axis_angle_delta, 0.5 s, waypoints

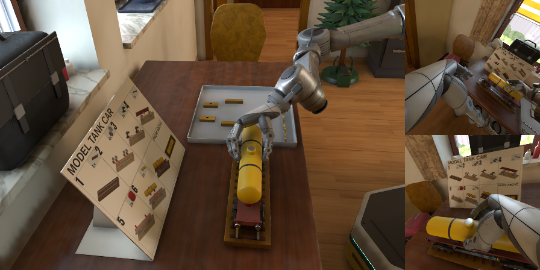R 818 75 136, 26 64 -72, 92 -39 -1, 51, tips 13 15 134, 25 80 136, 7 84 136, -11 83 131. L 532 351 291, 31 -76 -57, -88 -45 12, 104, tips 9 10 133, 25 -112 135, 6 -113 135, -11 -113 131. Base. Camera 1066 740 707, -15 -80 -58, -97 22 -5

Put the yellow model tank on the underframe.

right position: 0.0 0.0 1.1; gripper: 7.3; thumb: -0.1 -1.0 -0.1; index: 0.0 1.6 -0.1; middle: 0.0 1.3 -0.1; ring: 0.0 1.4 0.0
left position: 0.0 0.0 0.0
base: 0.0 0.0 0.0
